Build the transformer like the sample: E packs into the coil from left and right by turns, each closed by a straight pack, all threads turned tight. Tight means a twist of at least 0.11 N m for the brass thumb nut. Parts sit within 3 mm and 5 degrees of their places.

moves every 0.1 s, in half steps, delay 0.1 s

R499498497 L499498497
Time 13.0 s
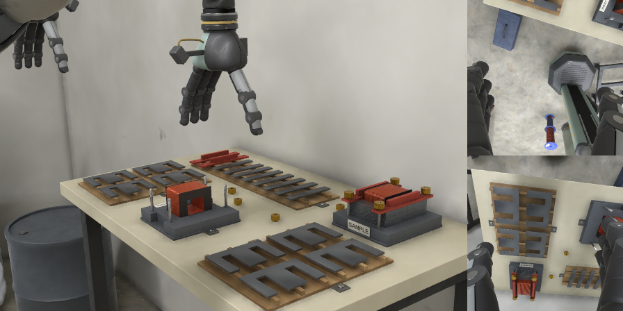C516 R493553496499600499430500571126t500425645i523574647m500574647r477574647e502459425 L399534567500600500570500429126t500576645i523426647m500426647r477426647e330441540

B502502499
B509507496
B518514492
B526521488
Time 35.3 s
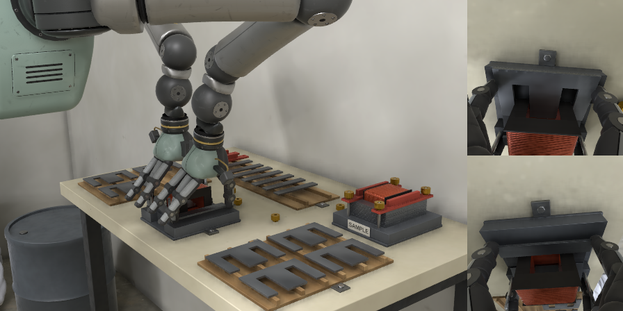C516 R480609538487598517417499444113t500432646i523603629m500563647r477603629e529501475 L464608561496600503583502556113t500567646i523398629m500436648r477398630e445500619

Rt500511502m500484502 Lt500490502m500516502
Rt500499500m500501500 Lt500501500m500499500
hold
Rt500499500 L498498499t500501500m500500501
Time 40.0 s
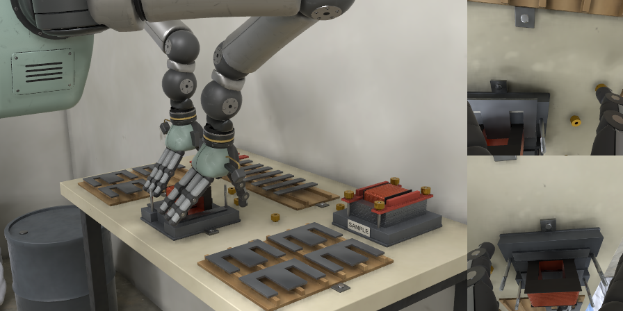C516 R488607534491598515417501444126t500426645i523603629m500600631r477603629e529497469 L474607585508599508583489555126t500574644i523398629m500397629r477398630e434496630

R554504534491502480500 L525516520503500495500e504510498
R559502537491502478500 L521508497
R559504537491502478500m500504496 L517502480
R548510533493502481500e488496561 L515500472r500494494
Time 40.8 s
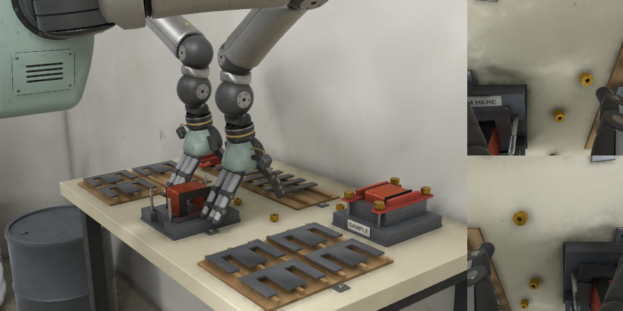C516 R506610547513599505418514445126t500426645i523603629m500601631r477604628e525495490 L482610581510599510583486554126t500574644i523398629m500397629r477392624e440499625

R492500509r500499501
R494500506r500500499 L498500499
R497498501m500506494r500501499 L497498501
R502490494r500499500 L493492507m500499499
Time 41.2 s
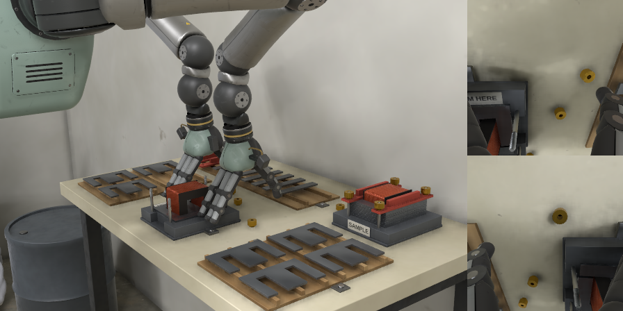C516 R505610548512599505418513444126t500426645i523603629m500602630r477604628e525496491 L482610581510599510583487554126t500574644i523398629m500397629r477392624e440499625

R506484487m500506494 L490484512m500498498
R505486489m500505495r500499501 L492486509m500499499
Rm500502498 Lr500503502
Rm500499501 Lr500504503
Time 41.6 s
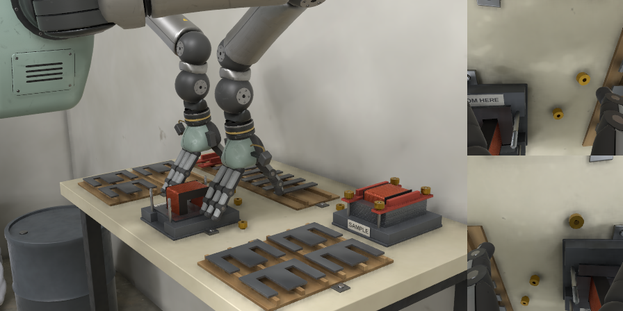C516 R506608546513599506418514445126t500426645i523603629m500606626r477603628e526494489 L481607583510599510583486555126t500574644i523398629m500397629r477394626e438497627

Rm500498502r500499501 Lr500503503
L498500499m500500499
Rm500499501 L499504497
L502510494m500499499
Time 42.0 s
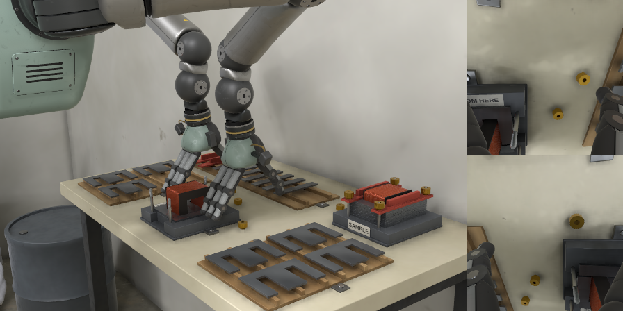C516 R506608546513599506418514445126t500426645i523603629m500604628r477603629e526494489 L481608582510599510583486555126t500574644i523398629m500399631r477396628e438498627

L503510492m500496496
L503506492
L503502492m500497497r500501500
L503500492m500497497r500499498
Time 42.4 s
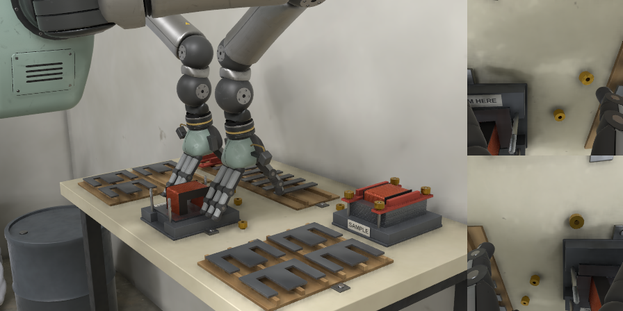C516 R506608546513599506418514445126t500426645i523603629m500603629r477603629e526494489 L482610581510599510583486554126t500574645i523398629m500399631r477396628e440499625

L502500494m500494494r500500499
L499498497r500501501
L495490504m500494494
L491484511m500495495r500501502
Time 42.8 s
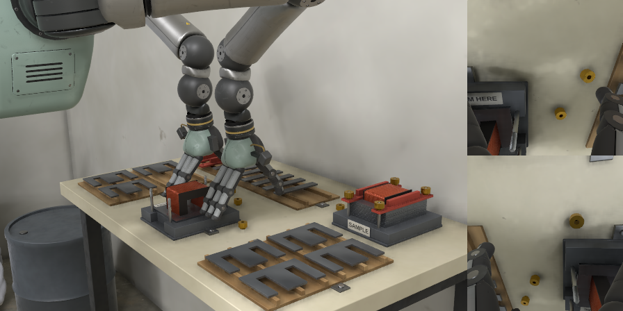C516 R506608546513599506418514445126t500426645i523603629m500603629r477603629e526494489 L482609581510599510583486554126t500574645i523398629m500396628r477397628e439499626

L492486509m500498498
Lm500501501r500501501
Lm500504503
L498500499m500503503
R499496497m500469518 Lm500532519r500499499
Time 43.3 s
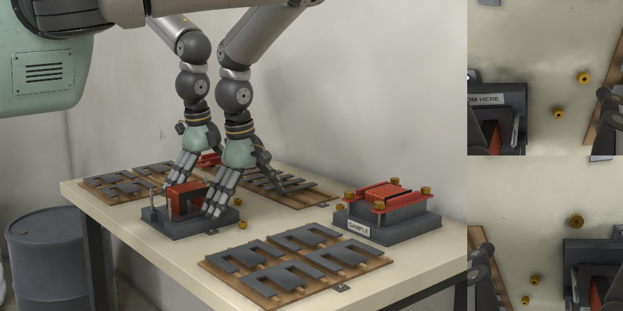C516 R506608546513599506418514445126t500426645i523603629m500603629r477603629e526494489 L481607582510599510583486555126t500574644i523398629m500397628r477398630e438497627

R506478487500502500500t500502501i500499501m500467519r500499501 L496494502t500497502m500533520r500499500
R509460475500510500500t500507503i500496503m500466516r500496503 L493488507t500493503i500502502m500534517r500504503
R503450462501536503500t500500501i500499500m500491504r500500501 L496484514498500499500t500500501i500500499m500509504r500501500
R494450454500562504500t500505502i500498501m500489504r500498502e503474469 L500482519t500495502i500501501m500510503r500501501
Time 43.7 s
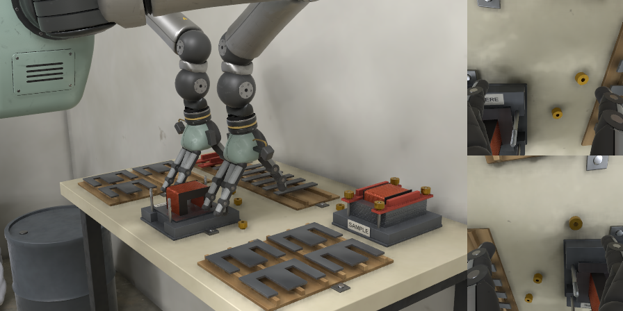C516 R508602543513599505414514451123t500429646i523600631m500570648r477601630e527490483 L481606584510599510583486555123t500571646i523398630m500430648r477400632e436496628

R491466454500580504500t500498498i500503498m500503498r500502499e502484478 L512484526496500500500t500490503i500503503m500517504r500501500
R491484454500588504500i500502499m500503498 L525490532493500500500t500484504i500505504m500525505r500503503
R491494454501592506500 L535494534492500502500t500488503i500507506m500518503r500506505
R490496456503590507500 L540498534492500502500t500510496i500495496m500483495r500494495
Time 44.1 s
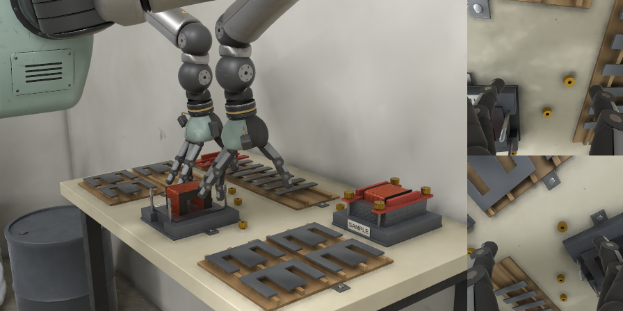C516 R506596533511599498401511508124t500428645i523603629m500570647r477603629e528489476 L485604590510599506583488555095t500561649i523403634m500449653r477404634e433495631

R491498454504592505500e506510461 L543498534491502499500r500493494e496498500
R489500453504594505500t500499500e503510457 L541498533491502499500
R488498455504592505500e503512450 L540496534491500499500
R488498455505592503500e500512451 L540498534490500501500
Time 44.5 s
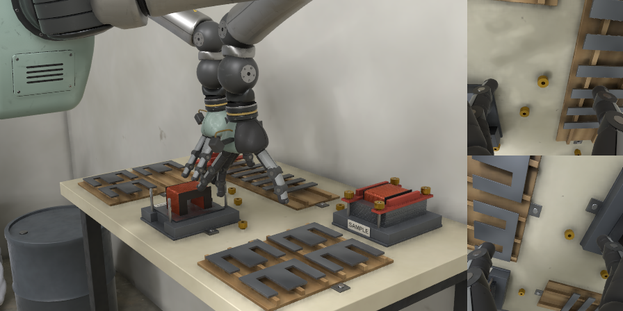C516 R504596523505600496429507570126t500426645i523602629m500572646r477603629e529491466 L494603597509600499583493555125t500572646i523398630m500430648r477398630e432495632

R488500455503592502500 L541498536490500501500
R491500454504592500500 L543498534491500499500
R491500454504592500500 L541498533491500499500
R488500455504592500500 L539498532493500500500
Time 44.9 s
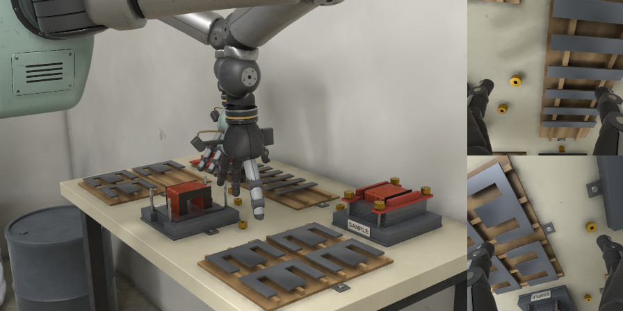C516 R502596513502600497490504599126t500426645i523602629m500572646r477603629e528494454 L504604605509599492583497555126t500574645i523397629m500428647r477397629e434496630

R487502454506592499500e491508447 L536500532493500500500
R487506454504592498500e490508451 L533502530493500500500
R488514455502590497500e491514459 L527504524494500498500
R490526456502586497500e492522464 L522506518
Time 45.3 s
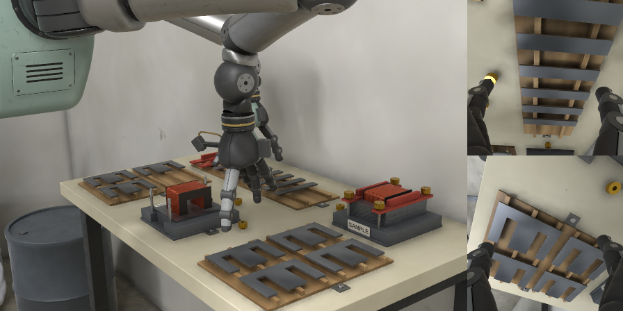C516 R500597503502600498556500583126t500426645i523602629m500572646r477603629e526497443 L512604611508599486583501555126t500574645i523397629m500428647r477397629e438499627

R491536469501560498500 L513506513498500499500
R492540479500534500500 L506504509
R495528490500514500500 L500506504
L499500502
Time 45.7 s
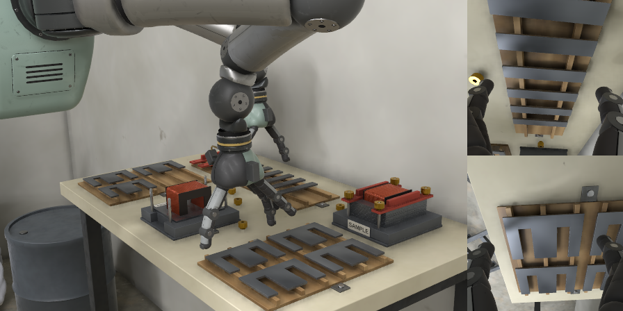C516 R498605496503600498583499555126t500426645i523602629m500572646r477603629e525502439 L515606614508598485583501555126t500574645i523397629m500428647r477397629e440500625

hold
hold
hold
hold
R496498502
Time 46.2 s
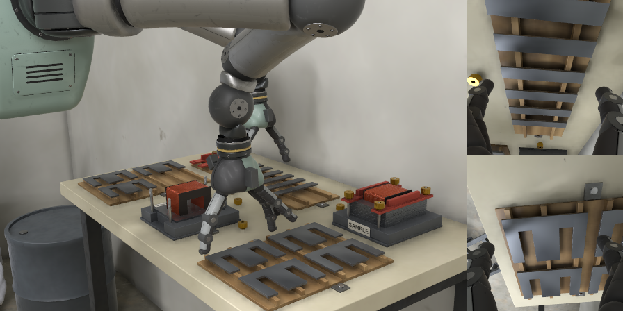C516 R498606496503600498583499556126t500426645i523602629m500572646r477603629e525502439 L515606614509598485583501555126t500574645i523397629m500428647r477397629e440500625

hold
hold
hold
R498510499 L492512502
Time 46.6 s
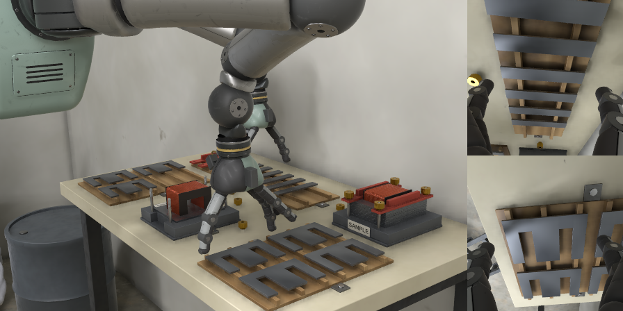C516 R498606497503600498583499556126t500426645i523602629m500572646r477603629e525502439 L515606614509598485583501555126t500574645i523397629m500428647r477397629e440500625

R497522501 L488524504
R497526501 L488528504
R496524500 L491524504
R497520498 L492520502
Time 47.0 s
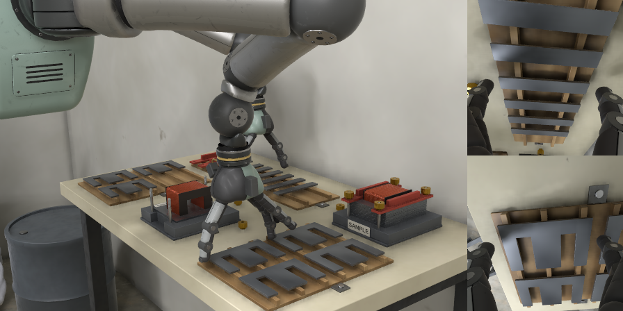C516 R498611497503600498583499556126t500426645i523602629m500572646r477603629e525505440 L513611615509598485583501555126t500574645i523397629m500428647r477397629e440504625

R497514501 L496514500
R497506501 L498506499
hold
hold
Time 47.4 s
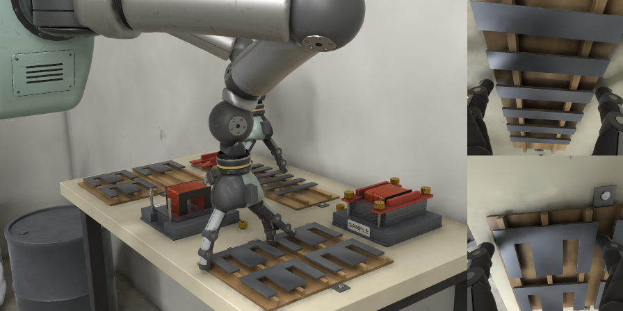C516 R498613496503600498583499556126t500426645i523602629m500572646r477603629e525507440 L513613615509598485583501555126t500574645i523397629m500428647r477397629e440505625

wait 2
Rt500503500m500498500 Lt500497500m500501499
Rt500506500m500494500 Lt500494500m500504499
Rt500509500m500491500 Lt500491500m500507500
Rt500504500m500500501 Lt500496500m500505500
Rt500501500m500499500 Lt500501500m500501500
Rt500512504i500499501m500476504r500498501 Lt500489504i500502502m500523504r500503502
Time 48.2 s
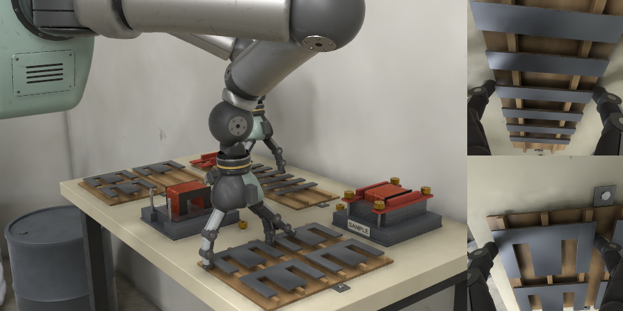C516 R498613496503600498583499556119t500432645i523602629m500569647r477603629e525507440 L513614615509598485583501555117t500568645i523397629m500433646r477397629e440505625

Rt500527504i500496504m500452500r500496504 Lt500472504i500505504m500546501r500506505
Rt500541502i500493506m500437493r500494505 Lt500458502i500506505m500562494r500506505
Ri500493506m500439493r500494505 Li500506505m500560494r500506505
Rt500542501i500493505m500439492r500494505 Lt500458500i500506505m500561492r500506505
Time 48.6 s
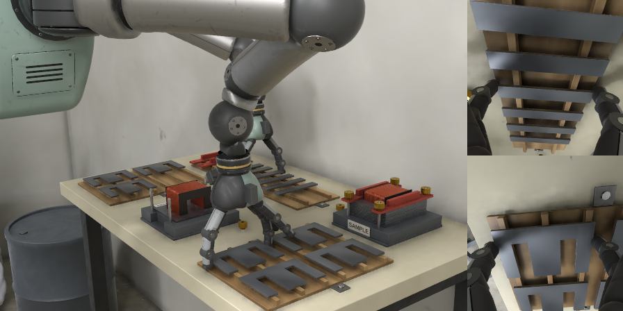C516 R498613496503600498583499556113t500433646i523598633m500563647r477598633e525506440 L513613615509598485583501555113t500567646i523402633m500436647r477403634e440505625

R499500502501500498500i500493505r500494505 Li500506505r500507505
Rr500493505 Li500507505r500507504
Ri500494504r500495503 Lt500460501r500506504
R498500499i500507494r500507494 Lr500507504
